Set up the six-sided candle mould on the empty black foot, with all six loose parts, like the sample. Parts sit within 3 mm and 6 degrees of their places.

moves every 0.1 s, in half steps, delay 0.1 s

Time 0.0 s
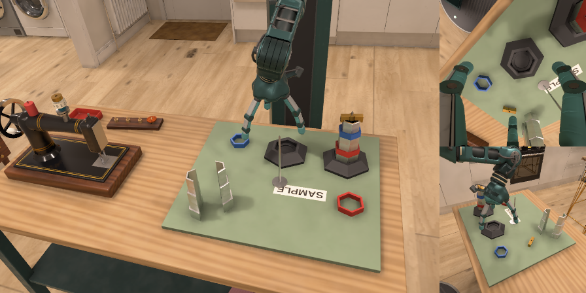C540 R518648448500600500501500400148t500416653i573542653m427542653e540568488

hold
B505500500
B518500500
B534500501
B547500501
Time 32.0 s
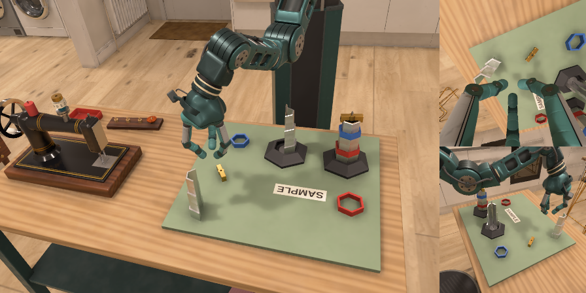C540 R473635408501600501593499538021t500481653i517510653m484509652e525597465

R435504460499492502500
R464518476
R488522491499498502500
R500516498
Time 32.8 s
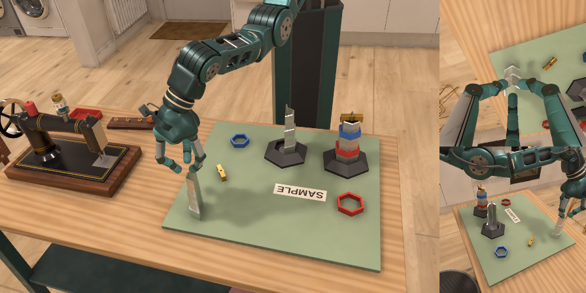C540 R464637402500600500591500542021t500481653i517510653m484509652e519587462

R501516498
R501530498500498500500
R502534500
R500528500
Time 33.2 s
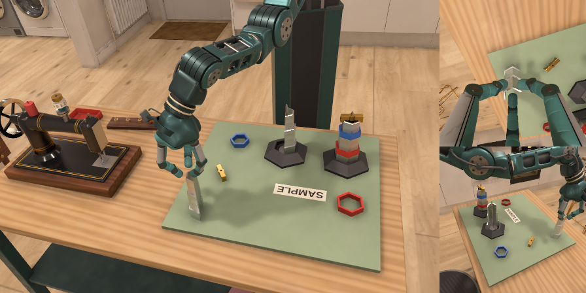C540 R464641402500600500591500542021t500481653i517510653m484509652e520587462

R500516500
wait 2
Rt500503500i497499500m502499500
Rt500506500i496497500m504498500
Ri495497500m504497500
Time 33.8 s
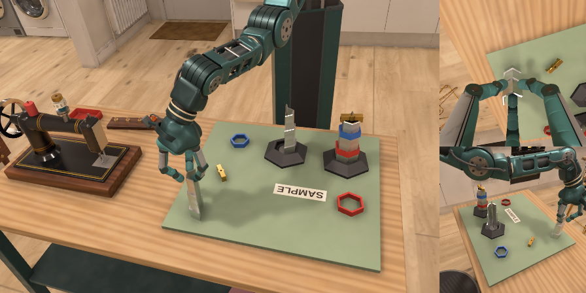C540 R464644402500600500591500542019t500482653i516509653m485509653e520588462

Rt500506500i495497500m505497500
Rt500506500i495497500m505497500
Rt500506500i495497500m505497500
Rt500506500i495497500m505497500
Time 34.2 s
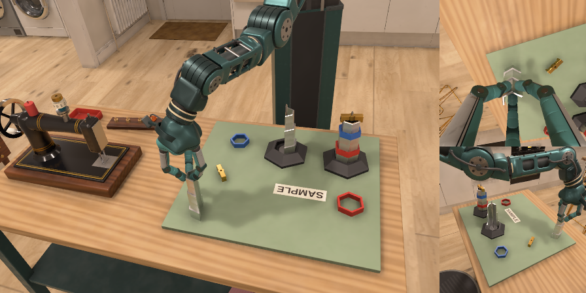C540 R464644402500600500591500542006t500490653i510506653m490506653e520588462

Rt500501499i495497499m501500499
Rt500506497i493496496m508496496
Rt500515491i483490488m519489487
Rt500523486i475485479m528484478
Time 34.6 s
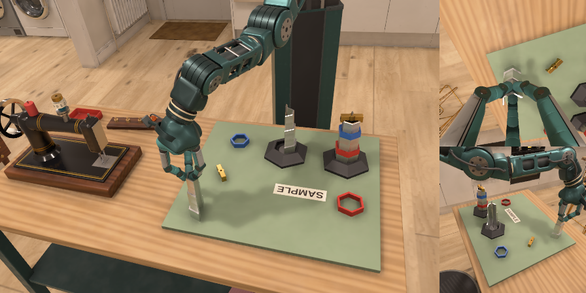C540 R464644402500600500591500542003t500491653i508504653m490506653e520588462

R500500500t500523484i473485477m530483475
Rt500522486
Rt500521486i475486479m529483477
hold
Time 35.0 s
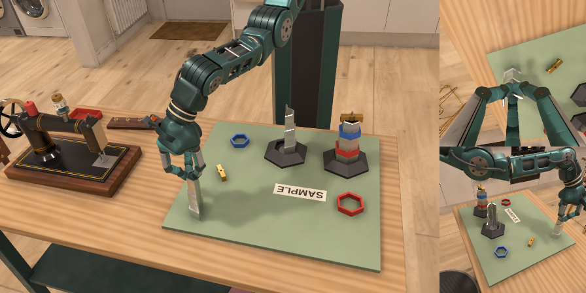C540 R464644402500600500591500542000t500494652i505503651m491505652e520588462

hold
R500488500
R503476503
R518466516500502500500
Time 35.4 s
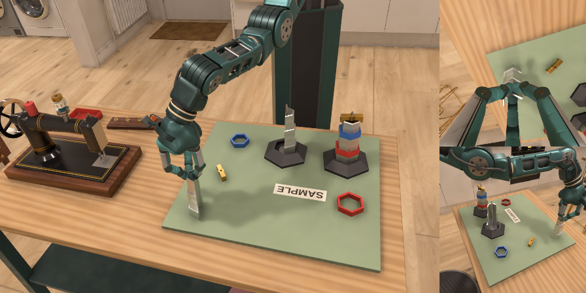C540 R464643402500600500591500542000t500494652i505503651m491505653e520588462

R534464531500504500500
R542472541500506500500i475487480m529483476
R540480540500506500500
R532490530i475487480
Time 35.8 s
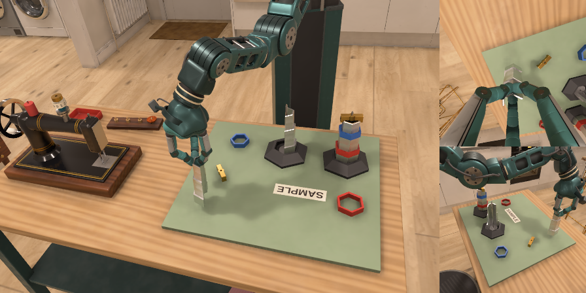C540 R471637408500600500592501539000t500494652i505503651m491505653e525599467

R520494516i475487480
R508498506501502498500t499520487i475487480
R503498503t499520487i475488480m529482476
Rt499520487i475488481
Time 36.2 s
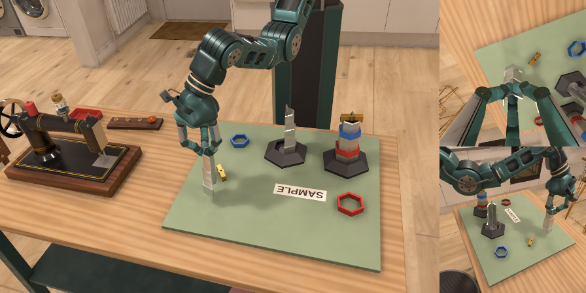C540 R474636411500600500593500538000t500494652i505503651m491505652e527601469

R500498500t499520487i475488481m529482476
Rt499520487i475488481m529482476
R500490500t499520487i475488481m529482476e500492500
R500476500t499520487i475488481m529482476e502478501
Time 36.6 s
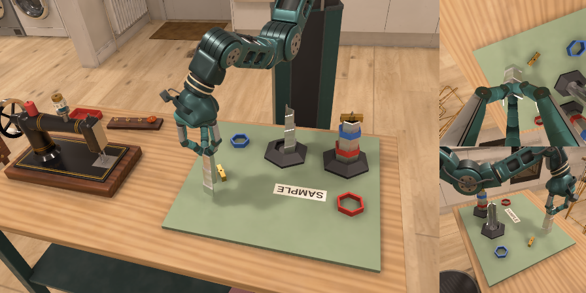C540 R474636411501600500593499538000t500494652i505503651m491505653e526600468

R500458500t499520487i475488481e500464500
R500446500t499520487i475488481e500458498
R500450502t499520487i475489481m529482476e500460498
R502458500t499520487i475489481m529482475e500462500
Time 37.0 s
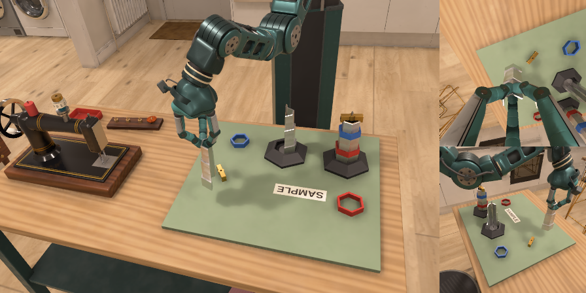C540 R474626411500600500593500538000t500494652i505503651m491505653e526592468

R502464500t499520487i475489481m529482475e502464501
R500464500t499520487i475489481m529482475e502462501
R500462500t499520487i475489481m529482475e500462502
R500462502t499520487i475489481m529482475e500462502
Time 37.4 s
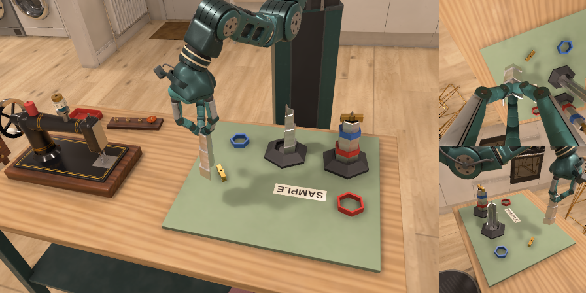C540 R474619411501600500593500538000t500494652i505503651m491505652e526584468

R500466502t498520487i475489481m530482475e503464503
R500480500t498520487i475489481m530482475e503472503
Rt498520487i475489481m530482475e503488503
Rt498520487i475490481m530482474
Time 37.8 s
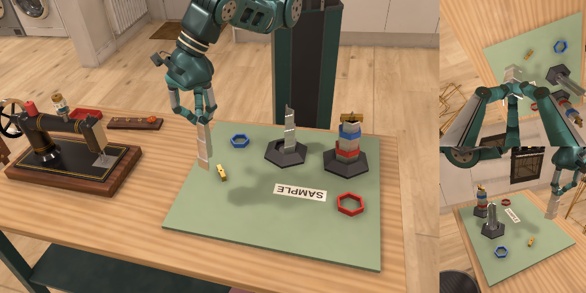C540 R474613411501600500593499538000t500494652i505503651m491505652e527578469

Rt498520487i475490481m530482474
R500496500t498520487i475490481m530482474
Rt498520487i475490481m530481474
R505498505t498520487i475490481m530481474
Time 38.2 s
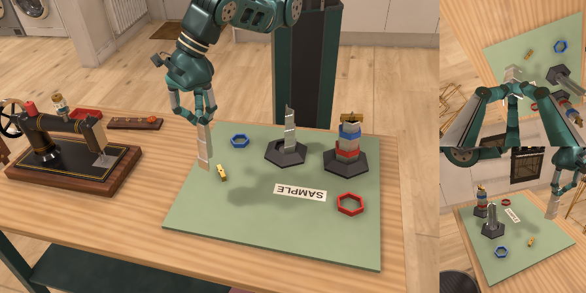C540 R474613411501600500593499538000t500494652i505503651m491505652e526578468

R511502512t498520487i475490482m530481474
R522510524500504500500t498520487i475490482m530481474
R535518537500506498500t498520487i475490482m530481474
R550526554499508496500t498520487i475490482m530481474
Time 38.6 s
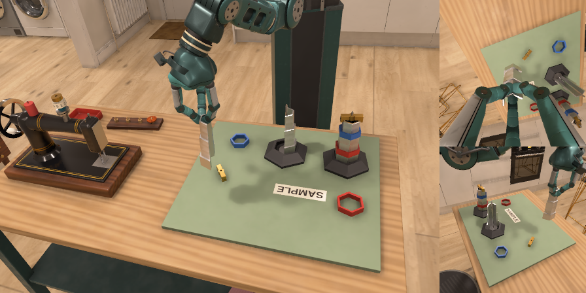C540 R477615415501600500593499536000t500494652i505503651m491505652e530583472

R563532570501508496500t498520487i475491482m530481474
R574538581501510494500t498520487i475491482m530481474
R580540586501512494500t498520487i475491482m530481473
R582542588503512493500t498520487i475491482m530481473
